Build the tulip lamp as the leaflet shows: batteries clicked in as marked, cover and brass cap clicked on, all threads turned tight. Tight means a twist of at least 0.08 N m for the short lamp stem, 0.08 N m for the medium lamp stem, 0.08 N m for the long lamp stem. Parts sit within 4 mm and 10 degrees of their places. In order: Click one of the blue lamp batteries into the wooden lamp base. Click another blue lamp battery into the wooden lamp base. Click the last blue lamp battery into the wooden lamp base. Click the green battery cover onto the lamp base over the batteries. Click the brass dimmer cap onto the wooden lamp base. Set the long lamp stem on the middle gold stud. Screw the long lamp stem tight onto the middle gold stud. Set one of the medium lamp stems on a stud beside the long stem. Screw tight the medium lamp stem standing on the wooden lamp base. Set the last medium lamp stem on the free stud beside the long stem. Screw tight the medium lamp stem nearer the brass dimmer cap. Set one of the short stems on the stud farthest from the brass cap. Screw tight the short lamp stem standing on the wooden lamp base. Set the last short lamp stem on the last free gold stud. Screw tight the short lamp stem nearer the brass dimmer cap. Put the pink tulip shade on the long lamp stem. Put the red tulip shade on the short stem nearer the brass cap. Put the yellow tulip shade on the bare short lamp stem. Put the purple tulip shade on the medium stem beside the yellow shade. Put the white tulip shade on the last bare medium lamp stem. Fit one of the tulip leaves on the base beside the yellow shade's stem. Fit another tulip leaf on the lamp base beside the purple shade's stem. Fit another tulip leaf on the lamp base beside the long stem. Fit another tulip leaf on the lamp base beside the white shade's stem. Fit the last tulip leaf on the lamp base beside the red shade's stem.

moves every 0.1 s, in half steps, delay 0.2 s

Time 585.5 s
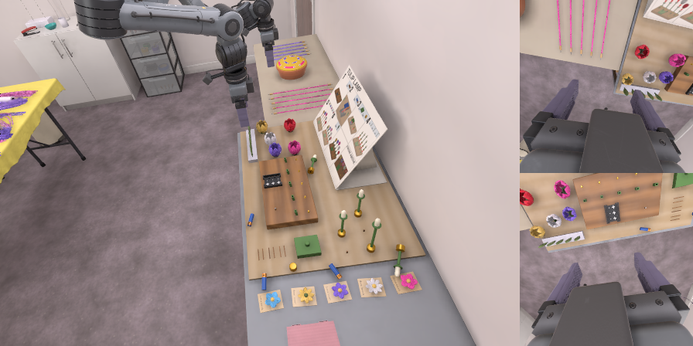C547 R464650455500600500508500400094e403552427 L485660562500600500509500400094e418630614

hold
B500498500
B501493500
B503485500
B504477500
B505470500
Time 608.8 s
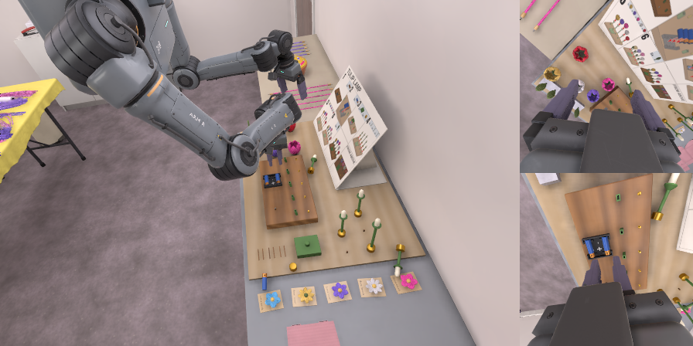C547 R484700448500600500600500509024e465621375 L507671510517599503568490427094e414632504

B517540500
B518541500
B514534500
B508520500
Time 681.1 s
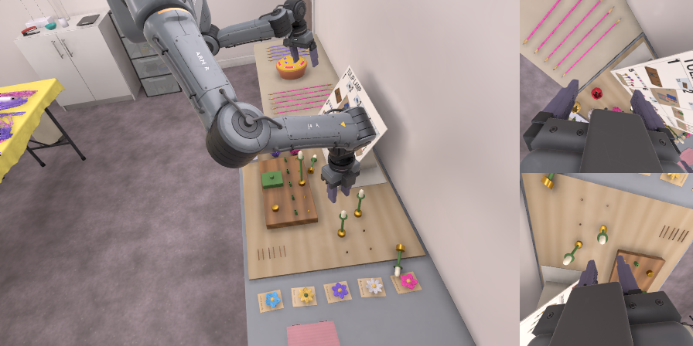C547 R533689390500600500408500461036e474590355 L523663553517599503568490427094e429623547

R501518498
hold
hold
hold
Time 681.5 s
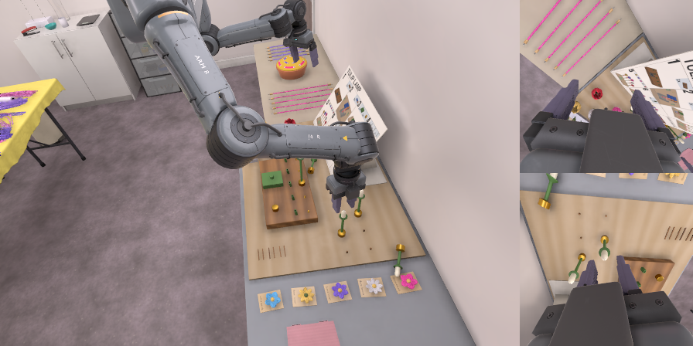C547 R534693388500600500406500466036e474592357 L523663553517599503568490427094e429623547

R503518502e497514510
R506536502e496526522
R503542502e497524523
R502540501
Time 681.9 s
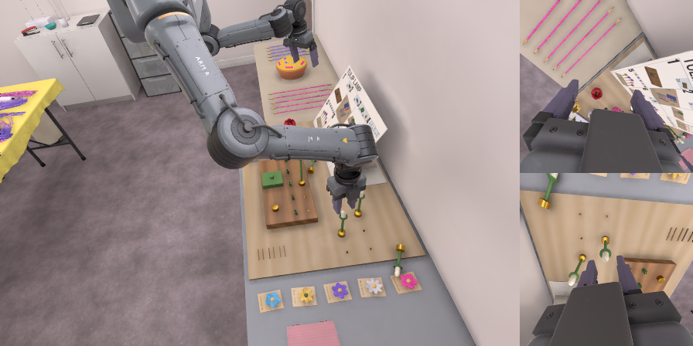C547 R534695388500600500406500466036e474593358 L523663553517599503568490427094e429623547

R500534500
R500524500501500498500
R500512500
hold
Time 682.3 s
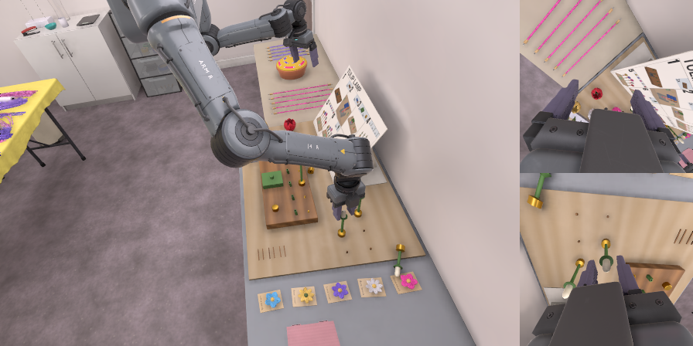C547 R534704388500600500406500466036e474597363 L523663553517599503568490427094e429623547

hold
R501500498500500500464
hold
hold
hold
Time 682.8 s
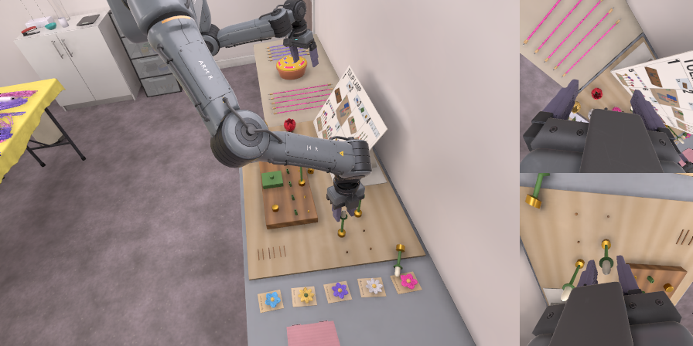C547 R534705388500600500406500466036e474598363 L523663553517599503568490427094e429623547

hold
hold
hold
hold
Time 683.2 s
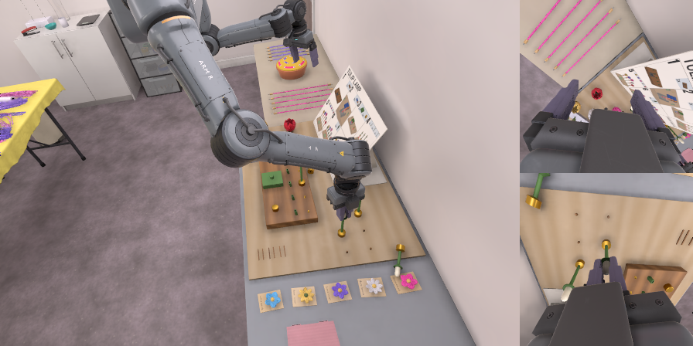C547 R534705388500600500406500466013e474598363 L523663553517599503568490427094e429623547

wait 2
R499478502
R500456507500496500500
R501448531500478500500
R500450563499456502500
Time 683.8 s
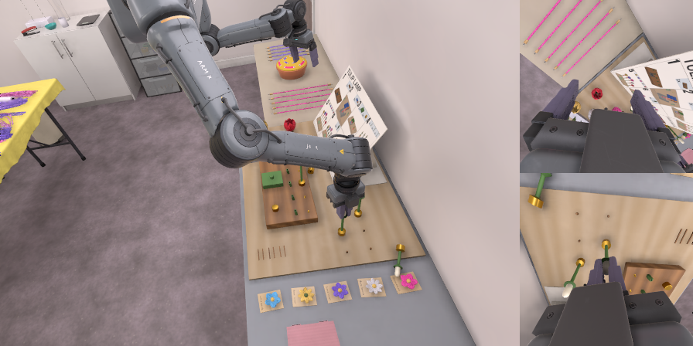C547 R534700389501600500406501465012e473596361 L523663553517599503568490427094e429623547

R498458594499436502500
R497466612502424501500
R492470615502418501500e543502539
R485472615500416500500
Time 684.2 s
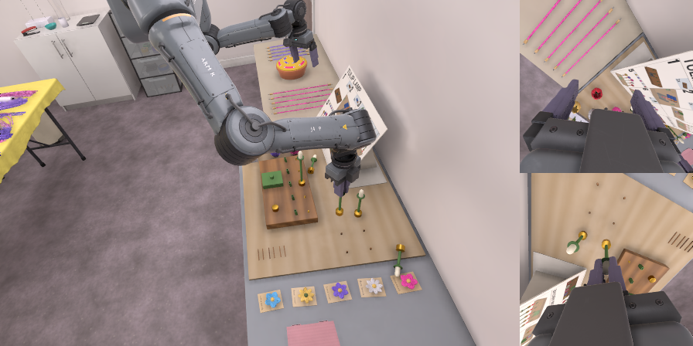C547 R534691404501600500426500433012e476596362 L523663553517599503568490427094e429623547

R472476612500416500500
R454482609499416502500e535502542
R439488602499416502500e540490536
R428494593502416501500e539490535
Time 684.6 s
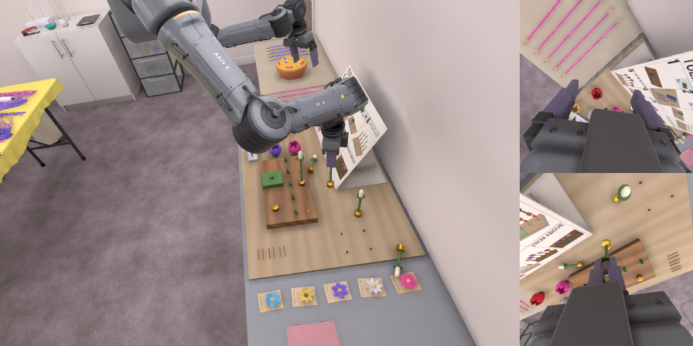C547 R527685433501600500490500400012e487597374 L523663553517599503568490427094e429623547

R418500586502418501500e539488538
R419504579499424502500e533496546
R441516560500432500500e517506543
R462532539502444501500
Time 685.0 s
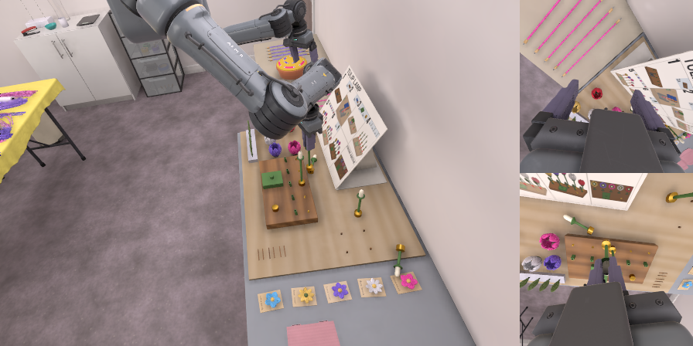C547 R510684452501600500551500414012e495595383 L523663553517599503568490427094e429623547

R482536517500466500500
R495530504500488500500
R500516500
R500504500500500500500
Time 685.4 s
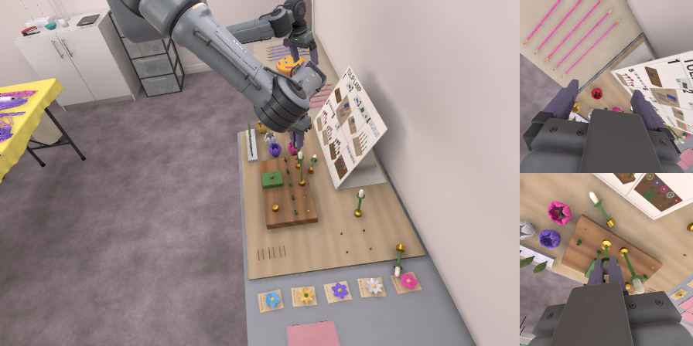C547 R505691457500600500573500432012e495597387 L523663553517599503568490427094e429623547

R500500500
hold
hold
R501510498
R501520498
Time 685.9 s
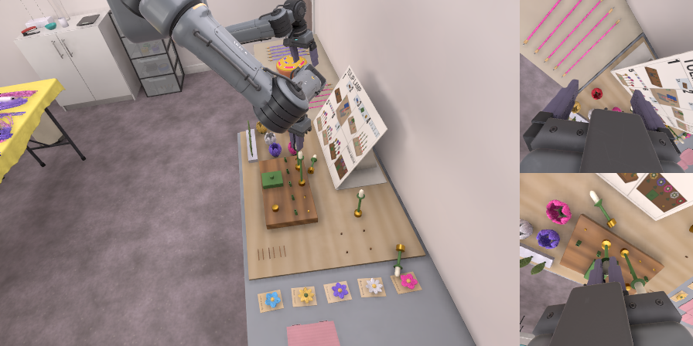C547 R505692457500600500573500432012e495598388 L523663553517599503568490427094e429623547

R500520500
R499516502
R500512500
R500506500500508500500
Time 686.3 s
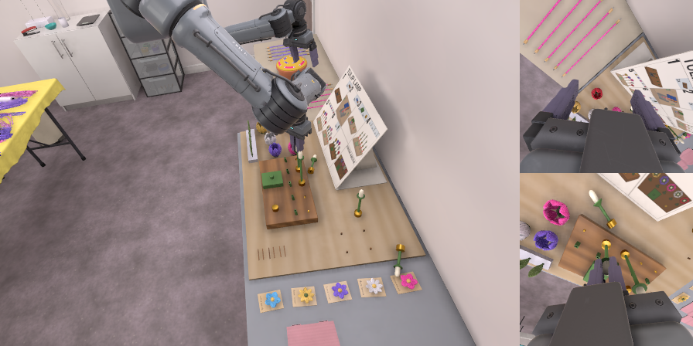C547 R505695457500600500573500432012e494598388 L523663553517599503568490427094e429623547

R500506500500548500500
R500506500500592500500
R500506500500612500500e467526497
R500506500500614500500
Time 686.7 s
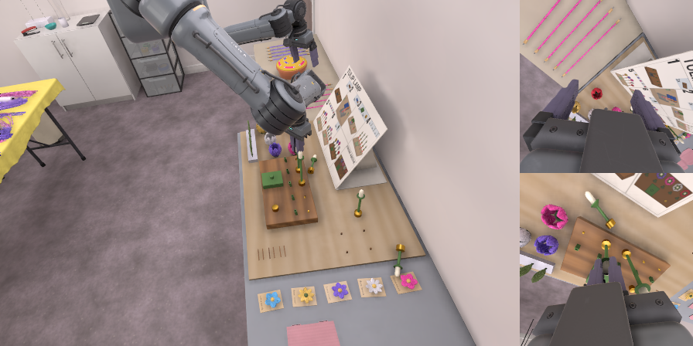C547 R505696457500600500562500421012e492600388 L523663553517599503568490427094e429623547

R500506500500614500500
R500506500501612498500
R500506500501592498500
R500504503501570498500e457528507
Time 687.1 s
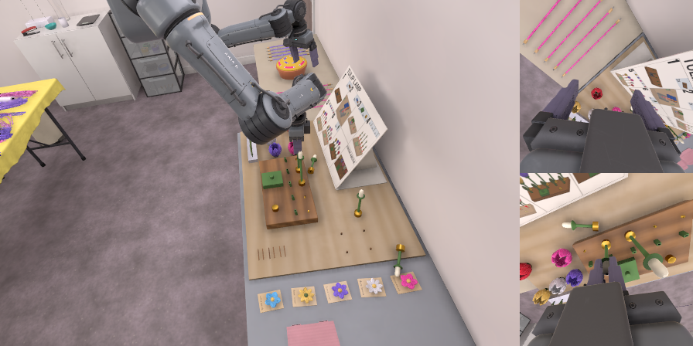C547 R505696457500600500471500404012e482608388 L523663553517599503568490427094e429623547

R502504504501560498500e424546520
R502504504501560498500
R501504506501572498500
R502504504501584498500
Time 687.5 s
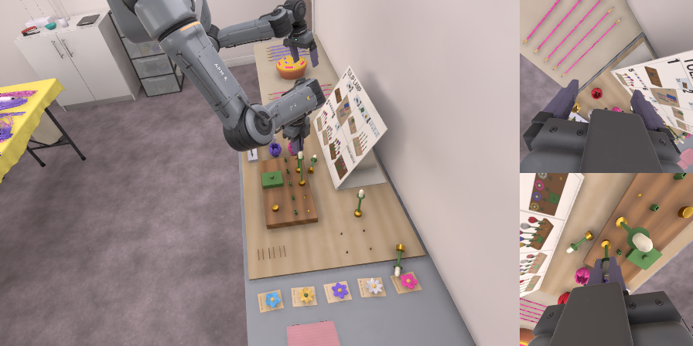C547 R505696457500600500430500429012e473614390 L523663553517599503568490427094e429624547

R502504504503596500500
R502502504503608500500
R500502503503612500500
R502502504503608500500
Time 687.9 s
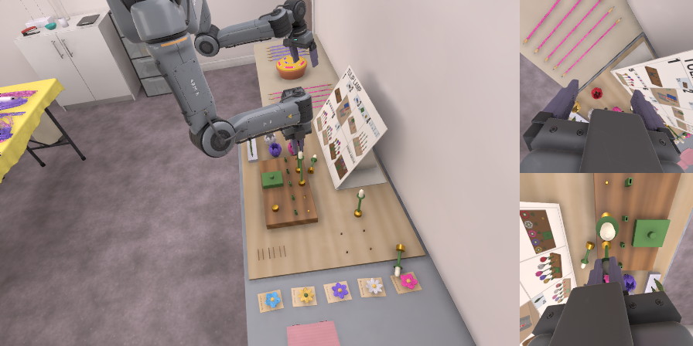C547 R505696457500600499400500493012e442624403 L523663553517599503568490427094e429624547

R502502504503606500500
R502500504501604498500
R502500504501604498500 L502498501
R502500504501604498500
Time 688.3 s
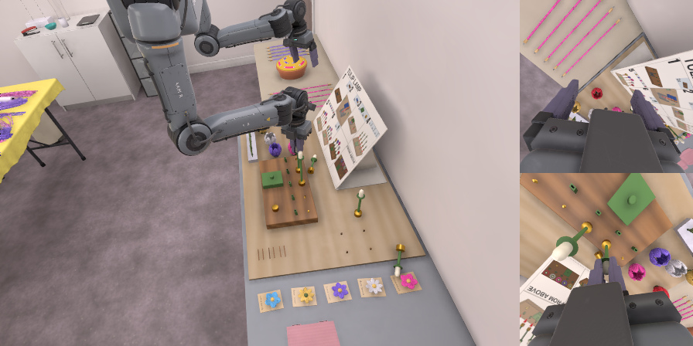C547 R505696457500600499421500561012e433624406 L523663553517599503568490427094e429624547

R502500504501600498500
R500498503501566498500
hold
R500498503501504498500
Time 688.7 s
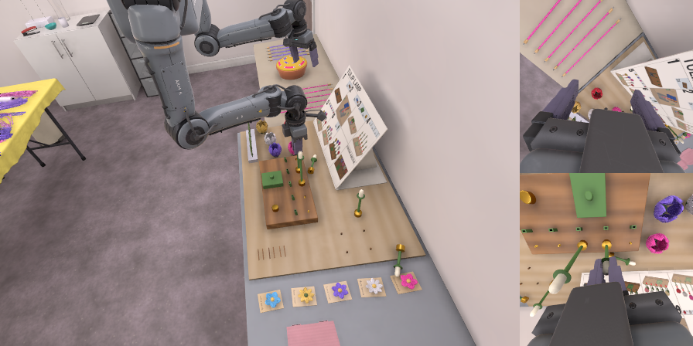C547 R505696457499600499492501600012e431624416 L523663553517599503568490427094e429624547

hold
R500500503501500498514
hold
hold
hold
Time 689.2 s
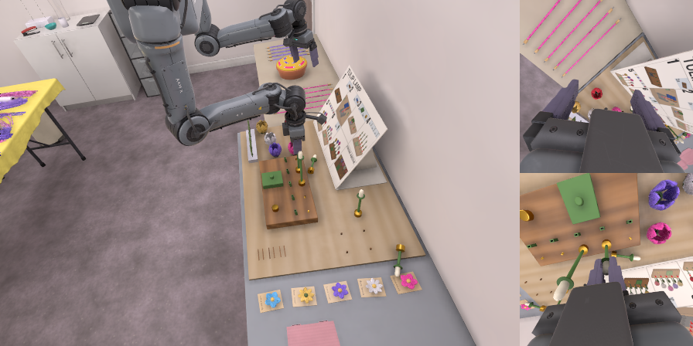C547 R505697457500600500496500600012e430624416 L523663553517599503568490427094e429623547

hold
hold
R501498498500496500500
R501500498500458500500e501498506
R501500498500412500500e499498504
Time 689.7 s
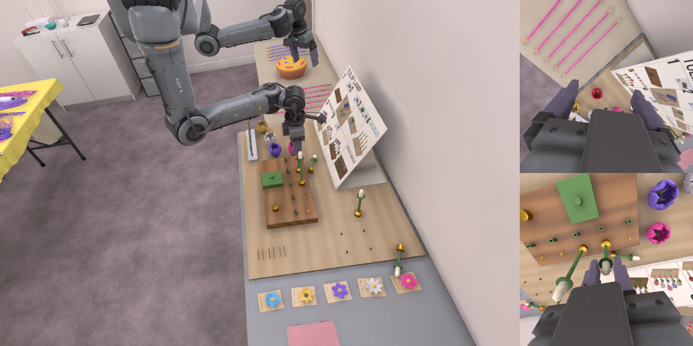C547 R505697457500600500496500600026e430624416 L523663553517599503568490427094e429624547

R500500500500392500500
R500500497500388500500
R500500497500388500500
R500500500500388500500
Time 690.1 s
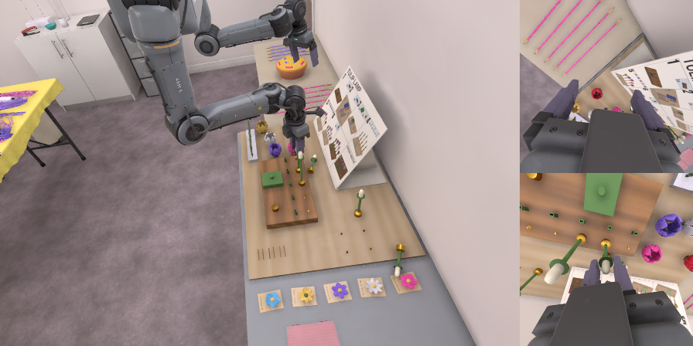C547 R505696457500600500444500583026e430624415 L523663553517599503568490427094e429623547

R499500502500390500500
R500500500500390500500
R500500500500390500500
R500500500502388501500
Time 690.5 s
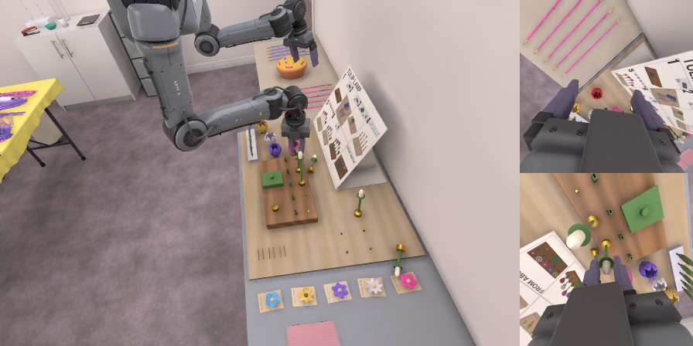C547 R505696457501600500401501512026e430624410 L523663553517599503568490427094e429623547

R500500500500388503500
R500500500499390502500
R502500501500390500500
R501500498500388500500
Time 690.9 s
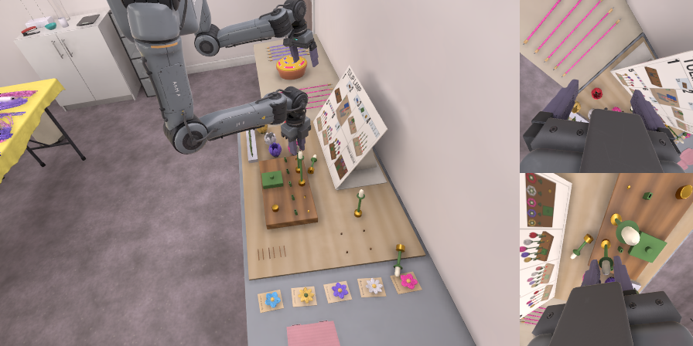C547 R505696457500600500427500432026e431623407 L523663553517599503568490427094e429623547

R500500500500388500500e529502492
R500500500502390501500
R503500500500390503500
R499500502499394502473
